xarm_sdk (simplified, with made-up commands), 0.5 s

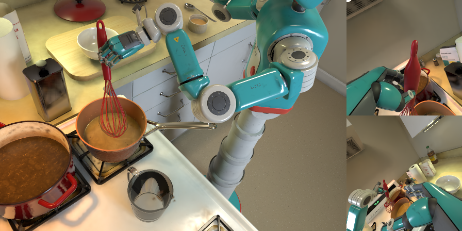R 282 -83 393, 13 99 -5, 97 -14 -18, 63, tips 10 -8 81, 14 69 82, 3 70 83, -8 70 80, -19 69 68. L 470 167 322, 53 -9 -84, -62 -72 -31, 12, tips 10 -21 81, 14 -44 83, 3 -42 82, -8 -35 79, -18 -40 72. Camera 338 685 752, -5 -65 -76, -99 -6 12
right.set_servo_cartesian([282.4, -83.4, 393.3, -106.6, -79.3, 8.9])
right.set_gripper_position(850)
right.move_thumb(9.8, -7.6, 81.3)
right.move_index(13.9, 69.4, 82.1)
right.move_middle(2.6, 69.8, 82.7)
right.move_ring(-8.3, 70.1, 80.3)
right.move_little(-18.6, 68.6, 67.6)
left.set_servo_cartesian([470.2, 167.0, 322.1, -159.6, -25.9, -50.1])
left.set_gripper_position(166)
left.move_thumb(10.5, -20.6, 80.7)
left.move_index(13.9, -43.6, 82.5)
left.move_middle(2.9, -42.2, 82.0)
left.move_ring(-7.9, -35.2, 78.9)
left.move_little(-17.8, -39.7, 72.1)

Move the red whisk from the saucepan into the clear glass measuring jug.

right.set_servo_cartesian([282.4, -82.8, 393.3, -106.7, -79.4, 9.1])
left.set_servo_cartesian([431.5, 266.0, 347.8, -164.8, -33.0, -33.7])
left.set_gripper_position(7)
left.move_thumb(14.5, -49.2, 63.8)
left.move_index(13.2, -22.5, 72.6)
left.move_middle(3.0, -31.6, 77.3)
left.move_ring(-7.9, -34.3, 77.9)
